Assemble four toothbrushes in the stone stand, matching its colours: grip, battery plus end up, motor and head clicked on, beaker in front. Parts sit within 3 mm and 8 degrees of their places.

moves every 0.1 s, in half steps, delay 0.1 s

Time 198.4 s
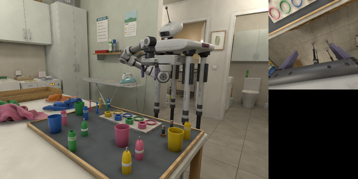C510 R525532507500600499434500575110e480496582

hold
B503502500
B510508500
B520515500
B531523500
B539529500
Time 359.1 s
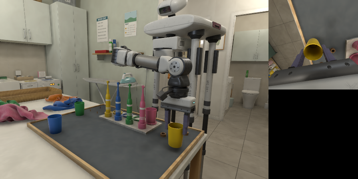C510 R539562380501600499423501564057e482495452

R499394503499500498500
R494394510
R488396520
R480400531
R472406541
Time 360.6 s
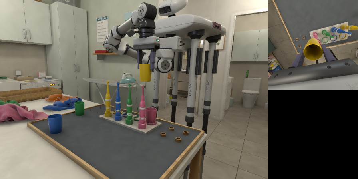C510 R509513425501600498424502564057e463479503

R438500590e499494622
R440502589e506502618
R440508589e517500622
R439514587e524504618
R441526586e532506616
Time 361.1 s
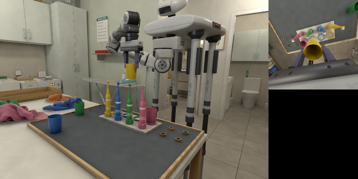C510 R493514449501600498424501565057e466479536

R443540583e534520606
R450556573e536520594
R456572563e537520582
R465586551e528532564
R473594540
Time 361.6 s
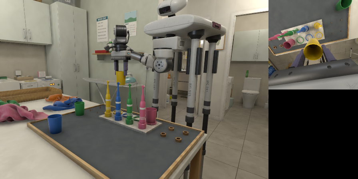C510 R480529469501600499424501564057e476486561

R481602525
R488604515
R495602507501500502500
R497592504
R498568501
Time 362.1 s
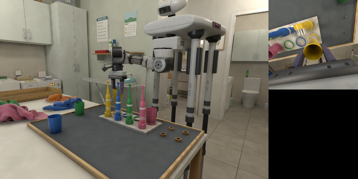C510 R476556475500600499423501564057e476500566

R500542500
R502520499
R500506500
hold
hold
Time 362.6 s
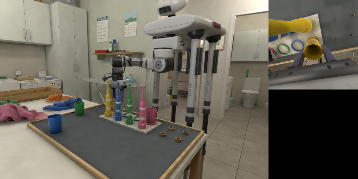C510 R476564475500600499423501564057e476503566

R500506500
R501514502
R501518502
R500518500
R500516500
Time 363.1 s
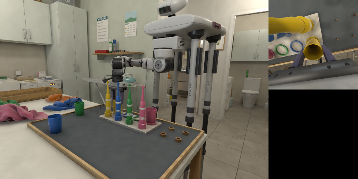C510 R476568475500600499423501564057e476505566

R500512500500500500510
R500506500
hold
hold
hold
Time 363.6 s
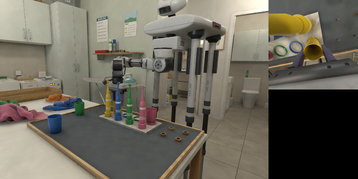C510 R476569475500600499423501564067e476506566

hold
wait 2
R500486500
R500466500
R498436501
R496410500
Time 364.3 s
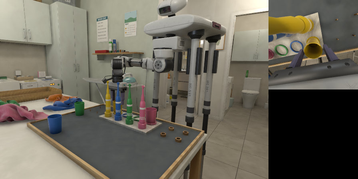C510 R476564475500600499423501564067e476502566

R489398501
R479396504500502500500
R457410508500510500500
R436430510502520499500
R413466510502528499500
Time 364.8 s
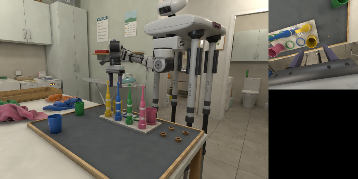C510 R469539476500600499427501568067e478490566

R400500511500528500507
R393518505500524500500
R391520497500516500500
R392520486500508500500
R393524478
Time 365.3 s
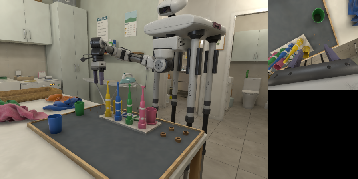C510 R442539477501600499442501582074e473492560

R402542476
R417564477499500503500
R442582483
R466588490
R484572495
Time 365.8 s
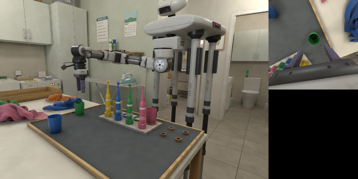C510 R420555472501600499443501582074e466501550

R495548498
R498524501
hold
R500500500
hold
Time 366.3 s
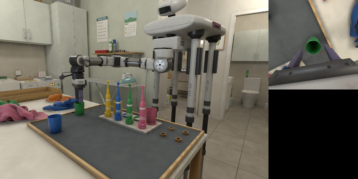C510 R419563472500600499443501582074e466504549

hold
R500506500
R500516500
R500528500
R500536500
R500530500
R500520500501500502480
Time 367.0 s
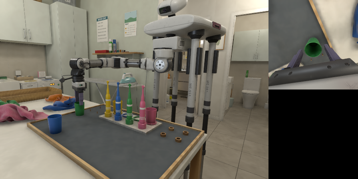C510 R419570472500600499443501582074e466508549

R501512502
R500506500500500500500
R500502500
hold
hold
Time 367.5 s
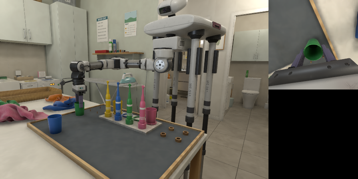C510 R419572472500600499443500582056e466508550

hold
hold
R500486500
R500468500
R502440499
R506416499
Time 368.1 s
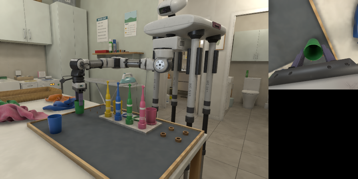C510 R419565472500600499443500582056e466505550

R513402495
R521398494
R529400492
R540404491
R554410486
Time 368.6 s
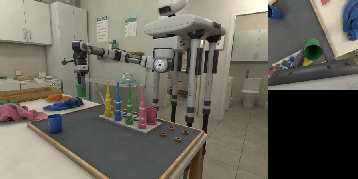C510 R426538470500600499443500582056e468491550

R563416483500496500500
R571426482499492498500
R580434482499490498500
R586444479499488498500
R590452479502488499500
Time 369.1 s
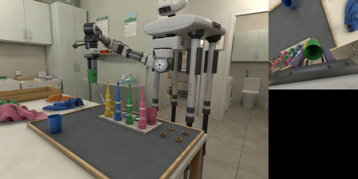C510 R446519465500600499437501578056e471481550

R594460477502490499500
R597464475499492498500
R597466475499492498500
R599468474499490498500
R602474475499490498500
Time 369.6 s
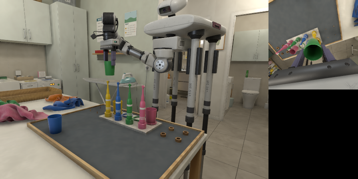C510 R472509459500600499431501572056e473473546

R602482475499490498500e504468473
R601498473499488498500e502472468
R599516474499486498500e497480463
R588542478e480512456
R573566481e469534453
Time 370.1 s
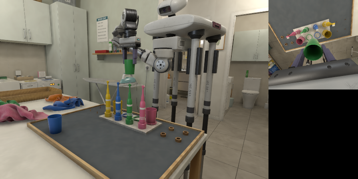C510 R498511452500600499424501565056e471468537

R553586484500498500500
R535596489
R520602494
R508606498
R502606499
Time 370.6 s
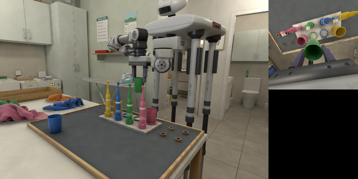C510 R507537450501600499423501564056e465478530

R500604500500502500500
R498600501
R498590501
R498566501
R500542500
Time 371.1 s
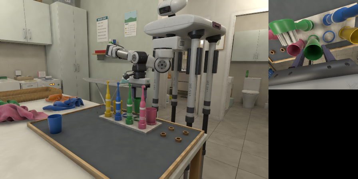C510 R507562450501600499424501564056e461488527

R500518500
R500504500
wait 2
R498506501
R498514501503500501500
R500520500
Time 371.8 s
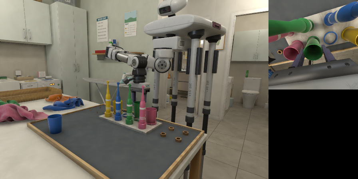C510 R507565450501600499424501564056e461490526

R500520500
R500516500
R500510500500500500511
R500506500
hold
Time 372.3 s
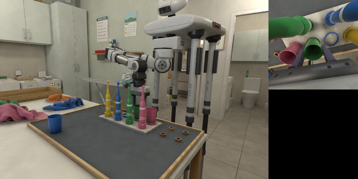C510 R507569450501600500424501564056e460492525

hold
hold
hold
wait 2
R500484500
R500466500
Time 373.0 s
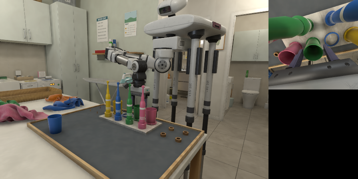C510 R507569450501600500424501564067e461491525

R500436500
R500412500500500500507
R499398498
R494394496
R480394492
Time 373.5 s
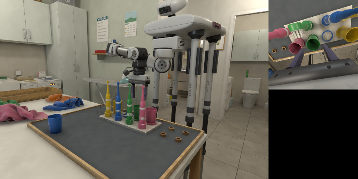C510 R507548450500600500424500565067e464481529

R466398486e515464512
R443416477e511474508
R424438469499502498500e504488500
R408468464499508498500
R400494461500512500500
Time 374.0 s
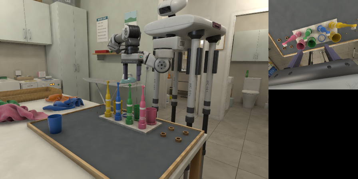C510 R492526444501600499425501566074e466476530

R400516461501512502500
R401528460499510503500
R402536462499508503500
R402540462498508501500
R404542461498508501500
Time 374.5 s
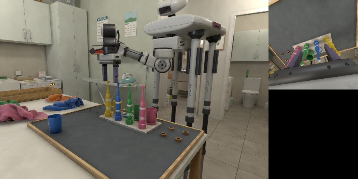C510 R466532434501600500431501572074e462482523

R404542461499508503500
R404542461501508502500
R404544461500508500500
R405546463498510501500
R405546463499510503500
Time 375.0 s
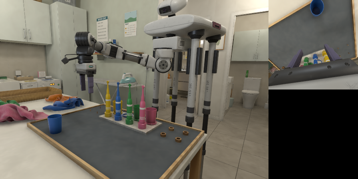C510 R440543424502600500437501578074e460490511

R407548462499510503500
R411554462499510503500
R418560467
R429560471
R452552482
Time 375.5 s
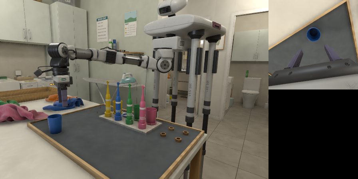C510 R416557415501600500443501582074e460500492

R477538489
R492520497
hold
hold
R499502498
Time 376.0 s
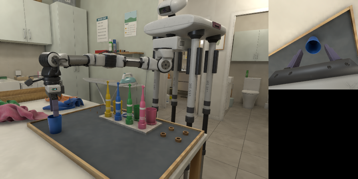C510 R411564413500600499443500582074e461503489

hold
hold
R500506500
R500514500
R500528500
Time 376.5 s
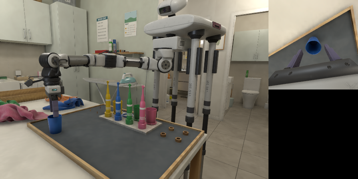C510 R411565413500600499443500582074e461504489

R500536500
R500532500
R500520500500500500480
R500512500
hold
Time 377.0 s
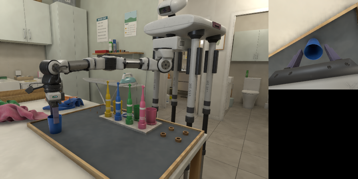C510 R411572413500600499443500582074e461507489

R500502500
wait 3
R500500500500500500497
hold
hold
R501486502
R505466504
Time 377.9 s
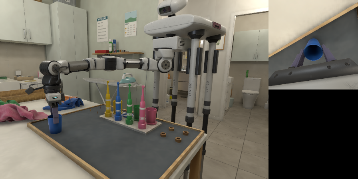C510 R411572413500600499443501582057e461507489

R521440514
R539422523
R553416534
R565420539500496500500
R572424544500492500500
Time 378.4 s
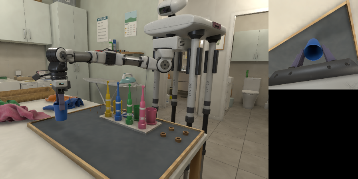C510 R419556418500600499443500582057e459498499

R575428547501490497500
R579432550501488497500
R581436549499490498500
R581436549499492498500e516456562
R579436550502492499500
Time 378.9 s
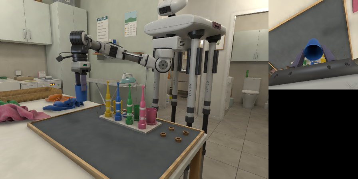C510 R441536431500600498435501576057e462484522

R582438550502492499500
R582438550501492497500
R582438550501492497500
R582438550499492498500
R585446553499490498500
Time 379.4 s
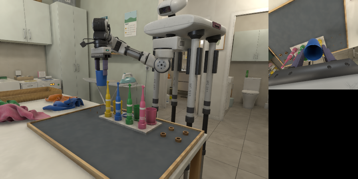C510 R463519445500600499430501571057e468475536

R588458554501488497500
R591484555502488499500e522488547
R587514552502490499500e519498546
R569554543
R547586530
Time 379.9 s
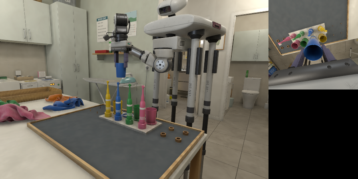C510 R487515459500600499423500564057e473474548

R526604516
R513610507e488542508
R506612504e488542506
R501612502e487544500
R498608501
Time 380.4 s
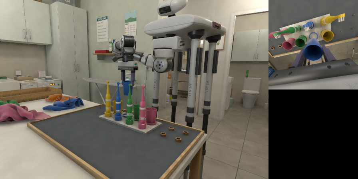C510 R492544462501600499423501564057e470486550

R498598501
R500574500
R500546500
R500520500
hold
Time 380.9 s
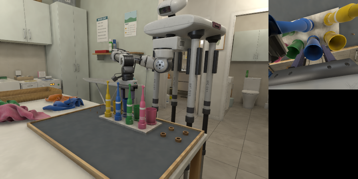C510 R492564462501600499423502564057e467494549

hold
R497506499
R497516499498500501500
R499520498
R500518500
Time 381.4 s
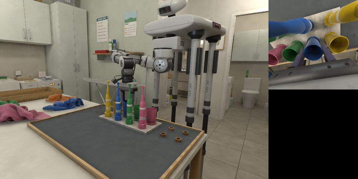C510 R492567462501600498423502564057e467495549

R500516500
R500512500500500500510
hold
hold
hold
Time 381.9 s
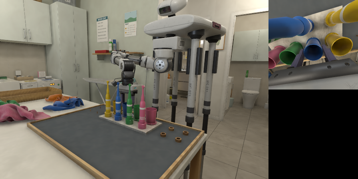C510 R492569462501600498423502564067e467496549

hold
hold
R500488500
R500474500
R500450500
R503430501
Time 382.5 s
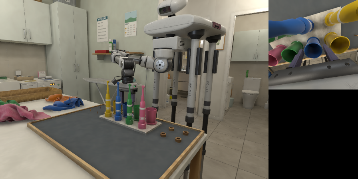C510 R492563462501600498423502564067e468493550

R505416506
R510410511
R515414517
R519424520
R515446517
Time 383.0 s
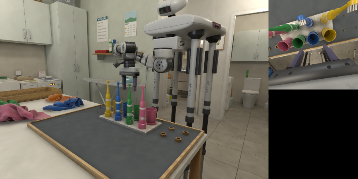C510 R495541466500600498423502564067e473483554

R510468511
R503486505
hold
R500500500
hold
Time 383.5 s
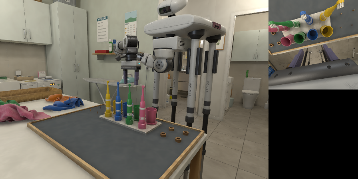C510 R496537467501600498423502564067e474482556

hold
hold
hold
hold
hold
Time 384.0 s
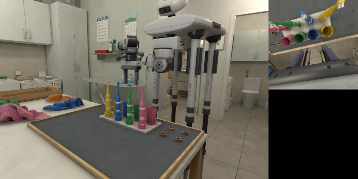C510 R496537467501600498423502564067e474482555

done
